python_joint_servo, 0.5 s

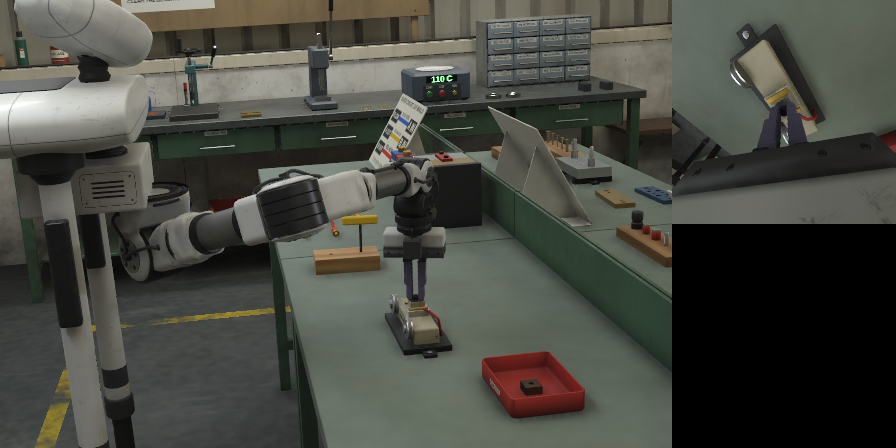R joints 53 109 -90 109 108 -84 162, 706 19 86, -1 0 -100, 95 -31 -1, 11. Torso joints 588. Base. Camera 388 -1581 675, 11 96 -27, 99 -12 -5
arm.servo_j([0.933, 1.900, -1.570, 1.897, 1.889, -1.473, 2.835])
arm.gripper.move(0.011)
torso.move(0.588)
base.move(0.000, 0.000, 0.000)

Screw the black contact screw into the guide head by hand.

arm.servo_j([0.933, 1.899, -1.571, 1.897, 1.888, -1.472, 2.836])
arm.gripper.move(0.024)
